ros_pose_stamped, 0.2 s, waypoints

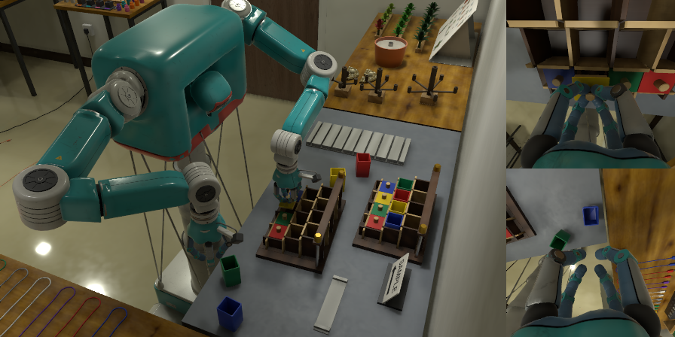R 327 -386 229, -1 -2 -100, -80 -60 2, 22, tips 0 -18 123, 18 0 123, 0 18 123, -18 0 123. L 342 4 88, -2 7 -100, 79 -61 -6, 7, tips 0 10 122, 10 0 123, 0 -10 123, -10 0 123. Base. Camera 784 -948 1045, -39 67 -62, 88 47 -5
right_pose: {position: {x: 0.3268, y: -0.3857, z: 0.2289}, orientation: {x: 0.893, y: -0.449, z: 0.000, w: 0.010}}
right_gripper: {position: 0.0223}
right_thumb: {thumb_x: 0.0000, thumb_y: -0.0180, thumb_z: 0.1230}
right_index: {index_x: 0.0181, index_y: 0.0000, index_z: 0.1228}
right_middle: {middle_x: 0.0000, middle_y: 0.0177, middle_z: 0.1231}
right_ring: {ring_x: -0.0177, ring_y: 0.0000, ring_z: 0.1234}
left_pose: {position: {x: 0.3424, y: 0.0040, z: 0.0884}, orientation: {x: -0.897, y: -0.441, z: -0.007, w: 0.035}}
left_gripper: {position: 0.0068}
left_thumb: {thumb_x: 0.0000, thumb_y: 0.0098, thumb_z: 0.1215}
left_index: {index_x: 0.0104, index_y: 0.0000, index_z: 0.1225}
left_middle: {middle_x: 0.0000, middle_y: -0.0104, middle_z: 0.1227}
left_ring: {ring_x: -0.0098, ring_y: 0.0000, ring_z: 0.1227}
base: {forward: 0.0000, left: 0.0000, turn_left: 0.000}

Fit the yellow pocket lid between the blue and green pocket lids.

right_pose: {position: {x: 0.3267, y: -0.3856, z: 0.2290}, orientation: {x: 0.893, y: -0.449, z: 0.000, w: 0.010}}
right_thumb: {thumb_x: 0.0000, thumb_y: -0.0182, thumb_z: 0.1231}
right_index: {index_x: 0.0184, index_y: 0.0000, index_z: 0.1229}
right_middle: {middle_x: 0.0000, middle_y: 0.0178, middle_z: 0.1230}
right_ring: {ring_x: -0.0180, ring_y: 0.0000, ring_z: 0.1235}
left_pose: {position: {x: 0.3451, y: 0.0057, z: 0.0842}, orientation: {x: -0.895, y: -0.444, z: -0.001, w: 0.034}}
left_gripper: {position: 0.0000}
left_thumb: {thumb_x: 0.0000, thumb_y: -0.0163, thumb_z: 0.1013}
left_index: {index_x: -0.0286, index_y: -0.0010, index_z: 0.0845}
left_middle: {middle_x: 0.0000, middle_y: 0.0289, middle_z: 0.0834}
left_ring: {ring_x: 0.0282, ring_y: -0.0010, ring_z: 0.0837}
base: {forward: -0.0001, left: 0.0000, turn_left: 0.000}
